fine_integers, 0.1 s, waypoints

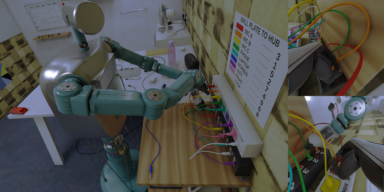R 624 91 170, 64 -9 -77, -1 99 -13, 0, tips 18 37 105, 19 53 107, 6 44 68. L 623 140 26, 63 9 -77, 1 99 12, 0, tips 18 -38 105, 19 -53 106, 7 -44 68. Base. Camera 406 -685 778, -15 78 -60, 99 8 -15
62387,9085,17036,-724,24478,-1498,0,1791,3731,10522,1915,5282,10708,648,4361,6798,62304,13954,2598,667,24508,1451,0,1832,-3832,10458,1921,-5304,10625,669,-4357,6788,0,0,0

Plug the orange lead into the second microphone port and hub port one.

63259,9188,17063,-706,24532,-1452,0,1919,4827,10023,2115,4382,10208,648,4365,6398,63315,13869,2733,638,24567,1430,0,2034,-5333,9562,2242,-3913,9728,668,-4356,6396,7,-10,-3
